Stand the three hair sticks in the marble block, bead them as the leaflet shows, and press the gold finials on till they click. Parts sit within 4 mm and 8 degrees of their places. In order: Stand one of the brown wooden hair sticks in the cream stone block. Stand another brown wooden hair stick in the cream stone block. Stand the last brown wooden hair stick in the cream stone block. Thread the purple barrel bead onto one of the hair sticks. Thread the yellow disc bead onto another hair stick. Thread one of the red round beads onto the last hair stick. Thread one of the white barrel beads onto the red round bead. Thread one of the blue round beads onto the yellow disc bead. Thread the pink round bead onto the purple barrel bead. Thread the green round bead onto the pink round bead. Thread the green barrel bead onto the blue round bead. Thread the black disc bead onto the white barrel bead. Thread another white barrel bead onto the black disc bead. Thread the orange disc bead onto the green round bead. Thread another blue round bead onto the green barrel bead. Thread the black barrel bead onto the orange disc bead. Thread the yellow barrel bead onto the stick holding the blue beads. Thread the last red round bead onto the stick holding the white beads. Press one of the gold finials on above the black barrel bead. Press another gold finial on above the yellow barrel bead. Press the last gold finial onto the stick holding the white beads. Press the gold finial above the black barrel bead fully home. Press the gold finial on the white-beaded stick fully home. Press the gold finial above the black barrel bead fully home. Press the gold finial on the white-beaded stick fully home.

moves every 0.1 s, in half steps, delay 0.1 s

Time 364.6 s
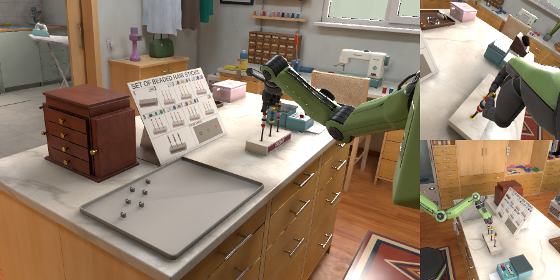C521 R558597583486599511540496592002t517534606i519557608m507545564r490542557e607584512

Rt500501500i501496498
Ri500499499
Rt500499500i500501500
Rt500498500i500502500
Rt500497501i500502500
Rt500498500
Ri499502500m500500501r500500501
Rt500502500m500499505r500499504
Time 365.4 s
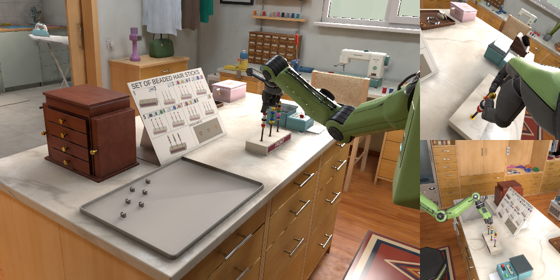C521 R558597583486599511540496592006t517531606i518560608m507545564r490542557e607584512

Rm500499507r500499505
Rm499499507r500499506
Rm499500505r500499505
Ri500500499
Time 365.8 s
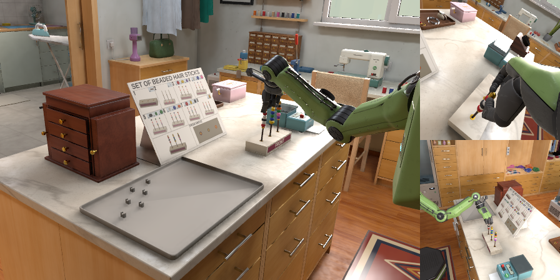C521 R558597583486599511540496592004t517533607i518561608m506543572r490540564e607584512

Rt501496500i500503499m500500502
hold
Rt500497500
hold
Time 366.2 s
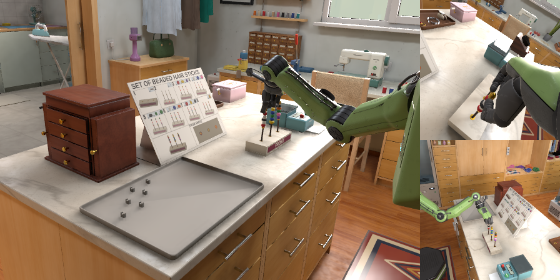C521 R558597583486599511540496592009t518530606i518564608m506543574r490540566e607584512

R500498500
R500480500
R504462502
R524450510500510502500
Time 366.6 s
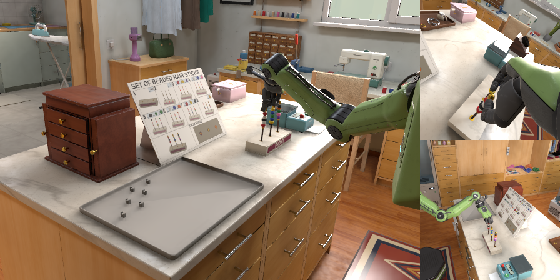C521 R558593583486599510540496592009t517530606i518564608m506543574r490540566e606582512

R546446521498522504500
R563450531498530506500
R571458535498530506500
R561470529500526504500
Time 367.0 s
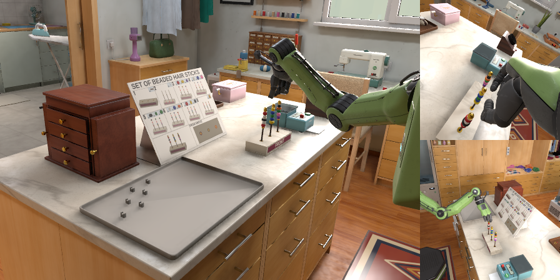C521 R570582589485598512556499583009t517530606i518564608m506543574r490540566e608574517

R544480519500518504500
R522492506500510502500
hold
R502504498
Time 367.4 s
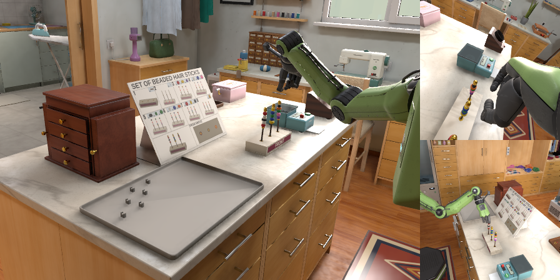C521 R575579592484598513563500578009t517530606i518564608m506543574r490540566e610571518

hold
hold
R502502498
hold
hold
R502502498
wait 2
R504506508498494496500
R506512520494486494500
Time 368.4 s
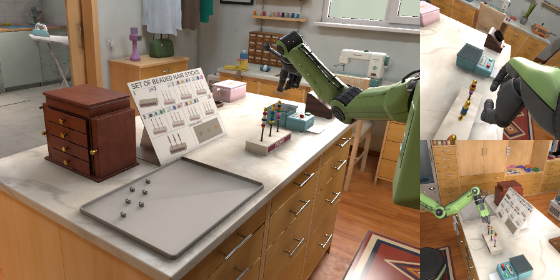C521 R576579592484598513563500578009t517530606i518564608m506543574r490540566e610571518

R507518534492478490500
R509522544492472488500
R511524548492466488500
R511524548494464488500
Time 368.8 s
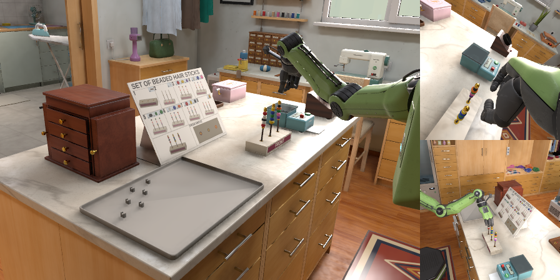C521 R577583600490599505548501587009t517530606i518564608m506543574r490540566e608566519

R511524544496466488500
R509526538498468490500
R507522528500474492500
R504518518500482494500
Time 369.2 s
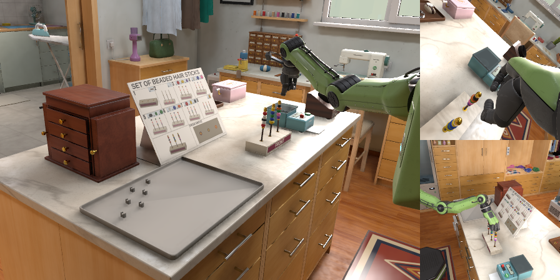C521 R580588608498600499526501596009t517530606i518564608m506543574r490540566e606561520

R502512508
hold
hold
hold
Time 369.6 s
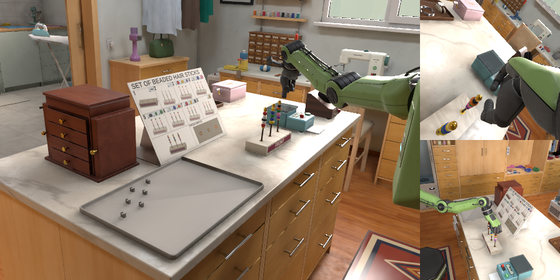C521 R580590610500600500521500598009t517530606i518564608m506543574r490540566e605560520

R490514500500496500500
R480528502500492500500
R482534500
R490532500
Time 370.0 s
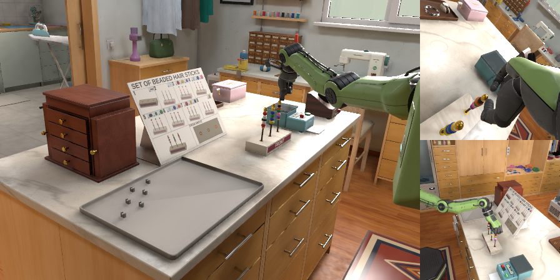C521 R577594610500600499518501598009t517530606i518564608m506543574r490540566e604561520

R498522500
hold
hold
hold
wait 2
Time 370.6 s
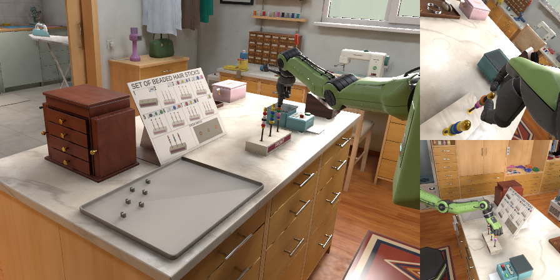C521 R577597610500600499518500598009t517530606i518564608m506543574r490540566e604562520

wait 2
Rt500505500i500495500
hold
Ri500495500
Rt500502500i500495500
Ri500495500
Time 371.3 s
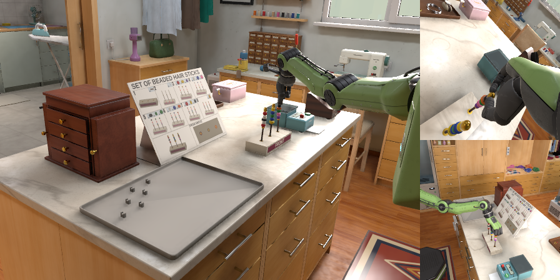C521 R577597610500600500518500598002t517534607i518559608m506543574r490540566e604561520

Rt500498499i500499499
Rt501501498i501498498m500500497r500501498
Rr500500497
Rt501504499i501497499m500500497
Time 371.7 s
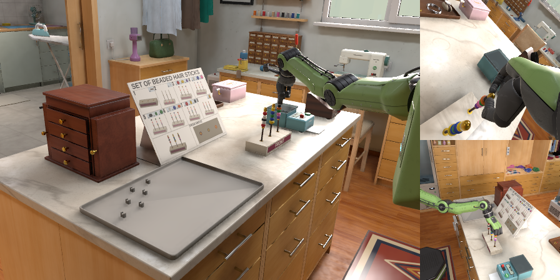C521 R577597610500600499518501598002t518534606i519558607m506543572r490541564e604561520

Ri500496499m500500497r500500497
Rm500500497r500500497
Rt500504498m500500497
Rm500500497r500500497
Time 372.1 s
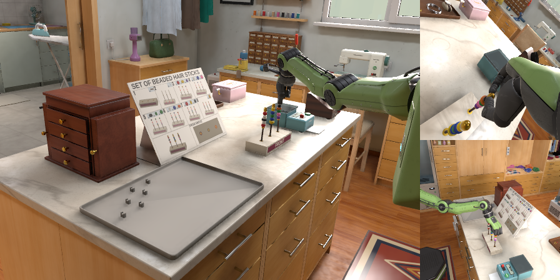C521 R577597610500600500518500598001t518534606i518557608m506543568r490540560e604562520

R498502498m500500497r500501498
R496502498
R494502498500498500500i501496498m500501498r500501499
R492504498
